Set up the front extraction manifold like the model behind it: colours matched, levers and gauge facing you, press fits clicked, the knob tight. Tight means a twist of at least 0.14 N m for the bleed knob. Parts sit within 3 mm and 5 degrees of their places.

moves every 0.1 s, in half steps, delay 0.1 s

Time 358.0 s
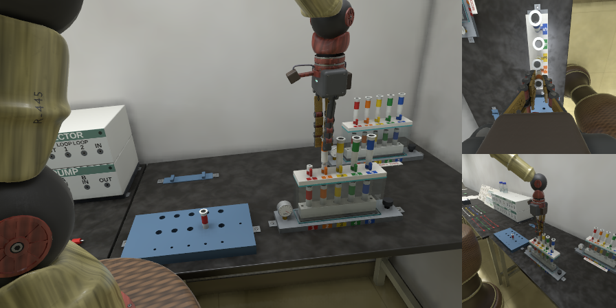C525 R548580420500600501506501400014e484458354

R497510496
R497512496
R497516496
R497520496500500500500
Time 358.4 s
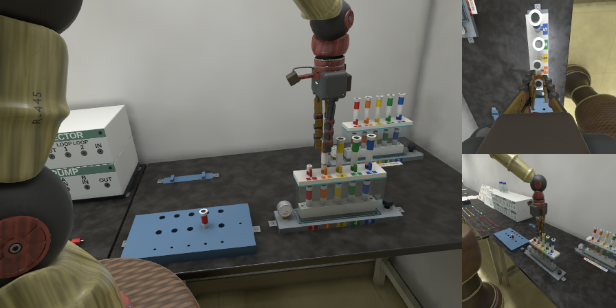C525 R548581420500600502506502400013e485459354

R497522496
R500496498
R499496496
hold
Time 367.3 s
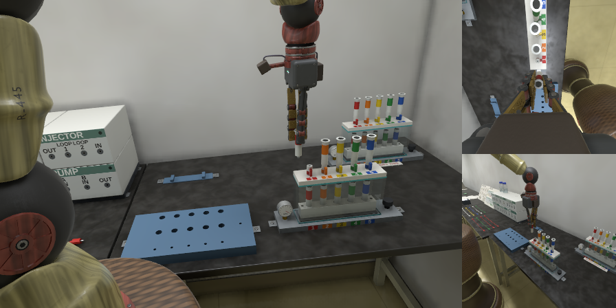C525 R535573419499600500506500400014e475452349

R526520500
R512528500
R502520498
R497506496
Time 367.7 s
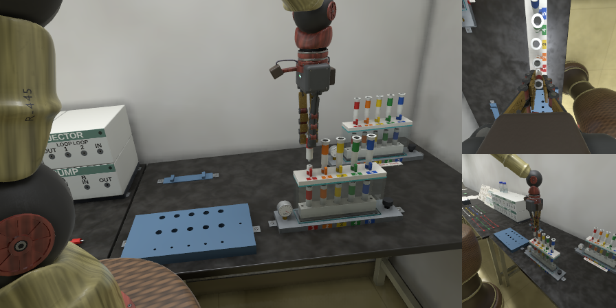C525 R539578420499600500507500400014e478454352

hold
hold
hold
hold
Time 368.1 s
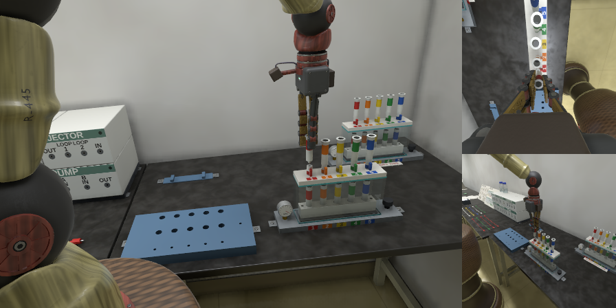C525 R538578419499600500507500400014e478454352

hold
hold
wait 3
R500500498
R502502500504500499500
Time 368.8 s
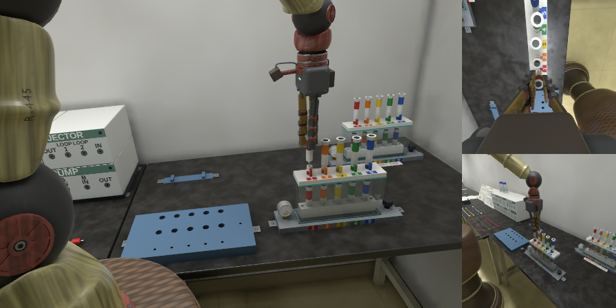C525 R538578419499600500507500400014e479454352

R502504500
R500502498
R498502498
R498504498
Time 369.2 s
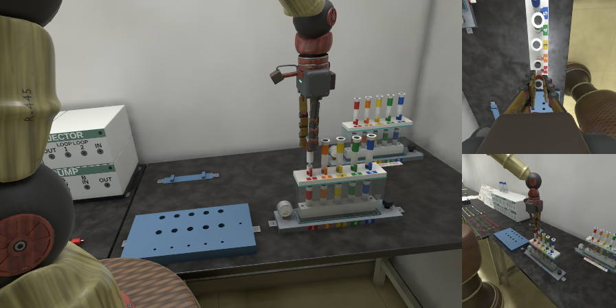C525 R539580420500600502506502400014e479455352

R499506496
R499508496
R499508496
R497510496
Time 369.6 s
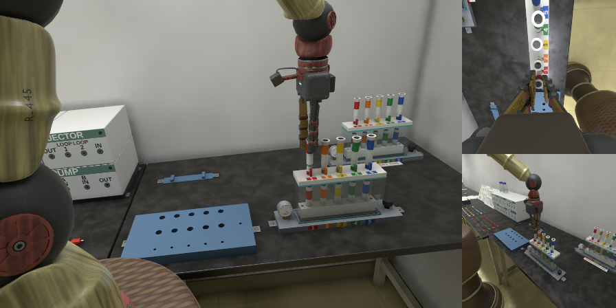C525 R539581420500600502507502400014e479455352

R497514496
R499518496
R499520496
R499520496
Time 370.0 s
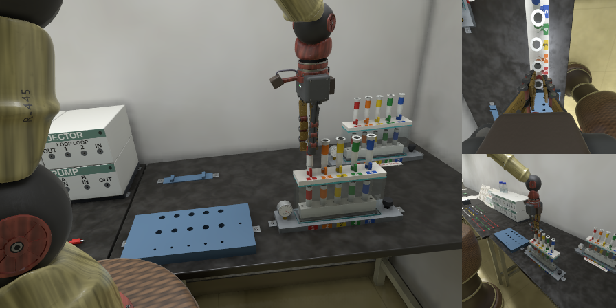C525 R539582420500600502507502400014e480456353

R500496498
R497496496
hold
hold
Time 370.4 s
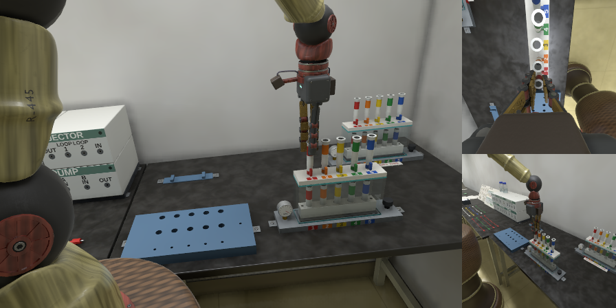C525 R539582420500600502506502400014e480456353

hold
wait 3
R499498496500500500521
hold
hold
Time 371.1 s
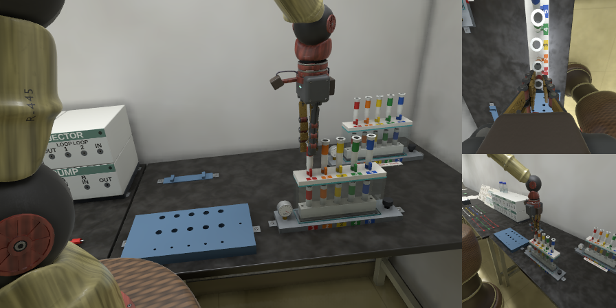C525 R539582420500600502507502400014e480456353

hold
hold
hold
hold
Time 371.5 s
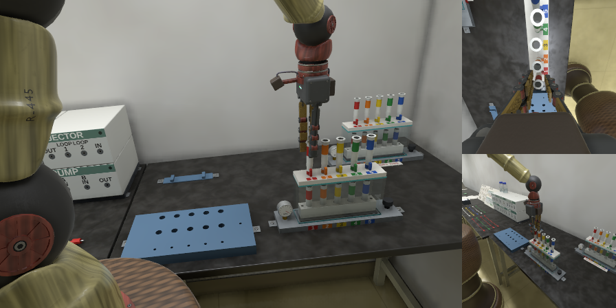C525 R539583420500600502507502400034e480456353

hold
hold
hold
R500480498
R499460496
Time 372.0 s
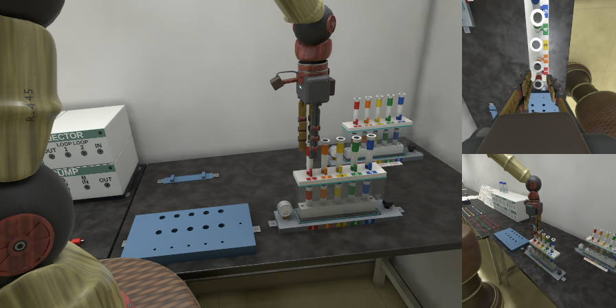C525 R539582420500600502507502400035e479456352

R499434492
R497420482
R501424459
R501444437500502500540
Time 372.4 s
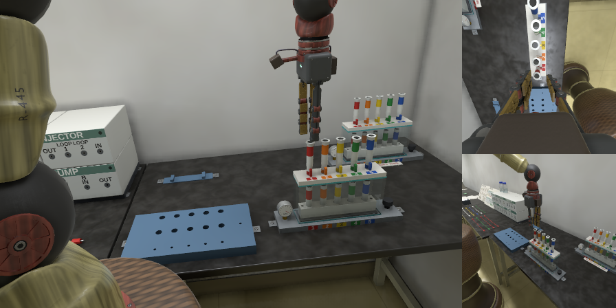C525 R539567416500600502507502400035e475449346

R502460431500502500540
R502468439500500500540
R501480457498500500540
R500488476498500500540
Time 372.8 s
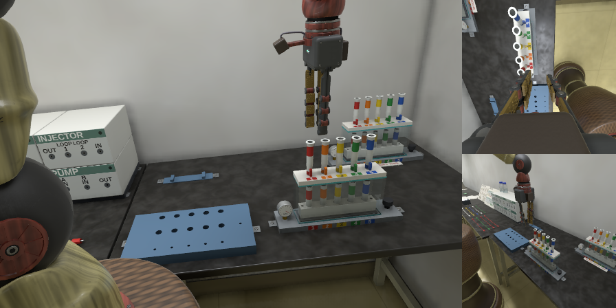C525 R540560403500600503506503400037e471445337

R500494490498500500540
R499494494500500500540
R499496496500500500540
R499496496500500500540
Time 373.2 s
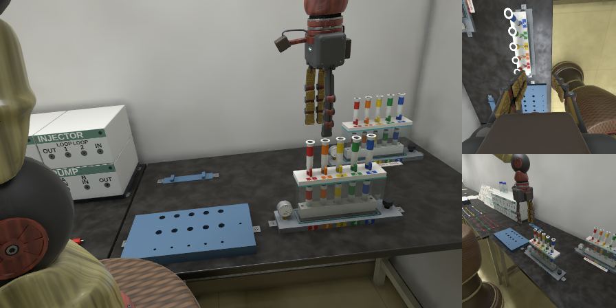C525 R540560402500600502506502400070e470444336

R497496496500500500540
R497496496500500500540
R498496498500500500540
R500496498500500500535
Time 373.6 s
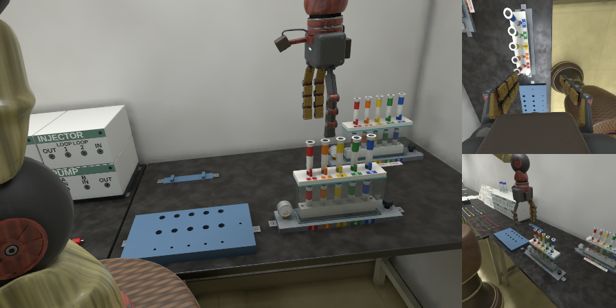C525 R540560402500600502506502400105e470444336

hold
hold
hold
hold
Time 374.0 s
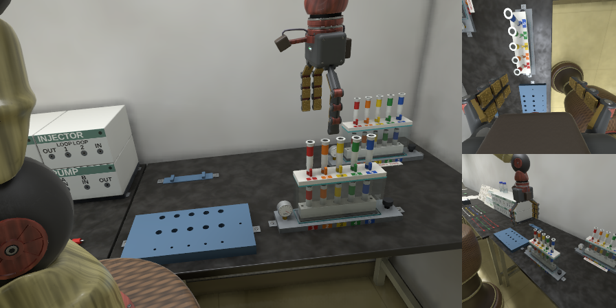C525 R540560402500600502506502400132e471444336

hold
R511502506500500500460
R527508518500500500460
R550518534500500500460
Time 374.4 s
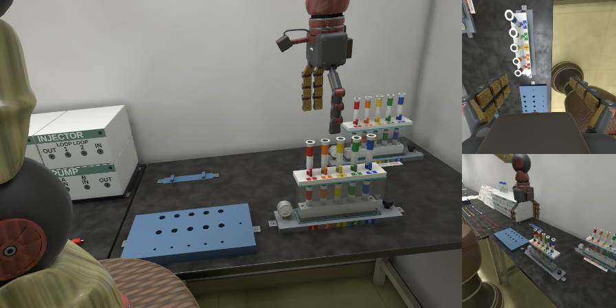C525 R543561404500600502506502400132e473446339

R569526547
R578530552500498498460
R575528548500498498460
R562520540500500498460
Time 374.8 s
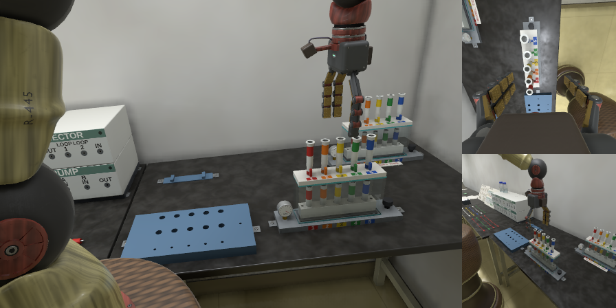C525 R559568416499600500507501400104e487456350

R548514532502500498460
R532508521502500498460
R518504511502500498460
R507500503502500498466
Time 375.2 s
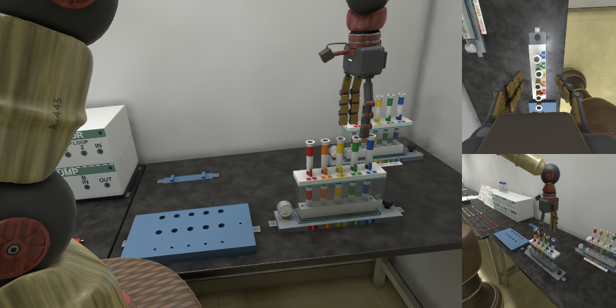C525 R567571421500600500506500400067e493463355

hold
R498496498
hold
hold
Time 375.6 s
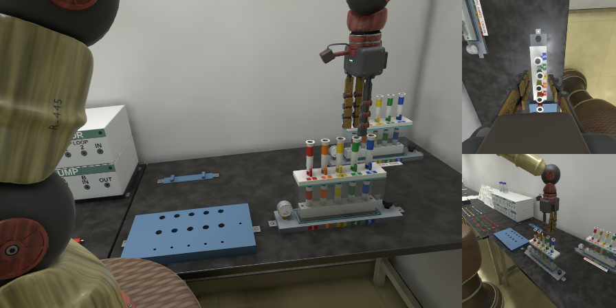C525 R567571421500600501506501400042e493463355

hold
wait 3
R499510496
R500526498500500502500
R500540498
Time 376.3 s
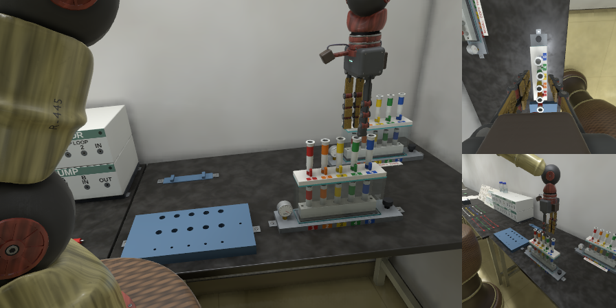C525 R567573421500600501507501400042e494464356

R502540498
R499532496
R497520496
hold
